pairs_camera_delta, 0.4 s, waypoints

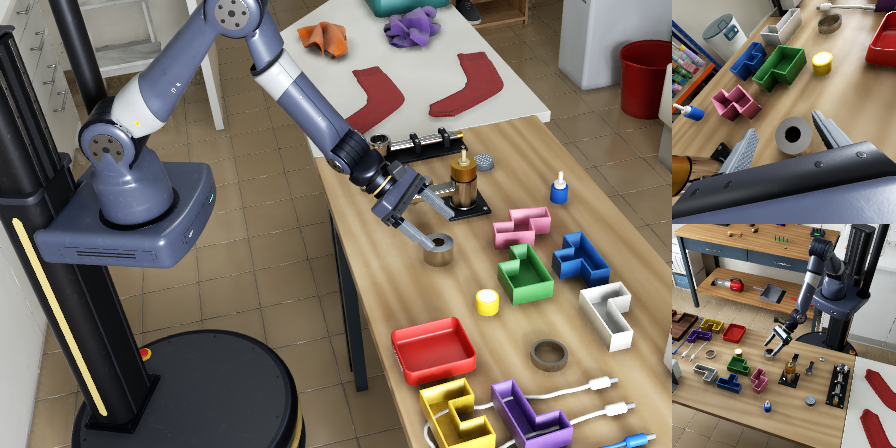R 191 7 1413, 76 64 7, -50 66 -57, 79. Camera 1750, -10 -79 -60

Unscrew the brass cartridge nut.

position x=+4 y=-29 z=-2 rotation rx=+33.8 ry=+24.4 rz=+9.6 grip=-7
